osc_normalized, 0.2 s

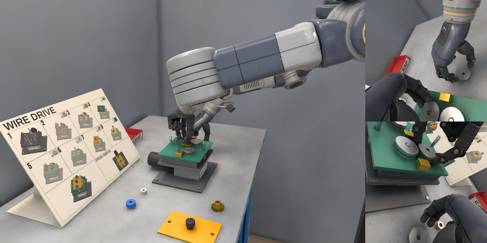R 500 -167 35, 0 0 -100, 71 71 0, 41, tips 15 19 124, 24 75 125, 6 75 125, -10 40 62, -22 40 56. L 508 -38 118, 0 0 -100, -70 71 0, 31, tips 15 -24 124, 24 -70 126, 5 -69 125, -10 -40 61, -21 -39 55. Base. Camera 194 794 486, 34 -88 -33, -93 -36 0

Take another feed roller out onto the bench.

[0.002, -0.002, 0.232, 0.000, 0.000, 0.000, 0.14, 0.000, 0.000, 0.000, 0.000, 0.000, 0.000, 0.000, 0.000, 0.000, 0.000, 0.000, 0.000, 0.002, -0.004, 0.008, -0.004, 0.002, 0.075, 0.000, 0.000, 0.000, 0.67, 0.000, 0.000, 0.000, 0.000, 0.000, 0.000, 0.000, 0.000, 0.000, 0.001, 0.001, -0.010, -0.003, 0.000, -0.010, 0.000, 0.000, 0.000]
